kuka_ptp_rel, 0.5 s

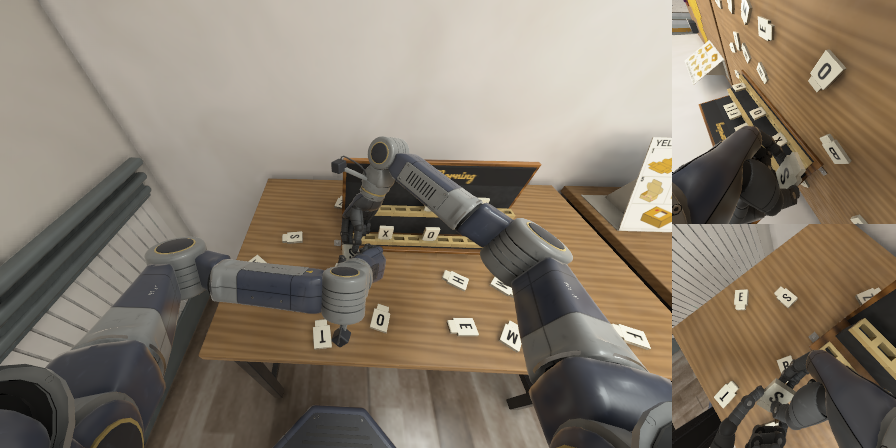R joints 12 77 -70 56 89 -99 27, 487 -21 944, -76 3 -65, 60 40 -69, 22, tips 16 32 125, 21 68 126, 4 69 125, -10 40 66, -21 39 60. L joints 13 65 -94 111 14 -86 -7, 460 -23 930, 76 39 -53, -24 91 33, 23, tips 15 -21 124, 15 -73 125, 7 -44 64, -10 -43 56, -22 -42 51. Torso joints 556. Base. Camera 115 3 1418, 69 3 -72, 4 -100 0

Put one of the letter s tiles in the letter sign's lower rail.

R: GRIP(0.0)
R: SET_thumb({thumb_x 1.8, thumb_y 15.8, thumb_z -5.4})
R: SET_index({index_x 0.2, index_y -4.6, index_z -1.2})
R: SET_middle({middle_x 1.0, middle_y -2.2, middle_z -0.3})
L: GRIP(8.6)
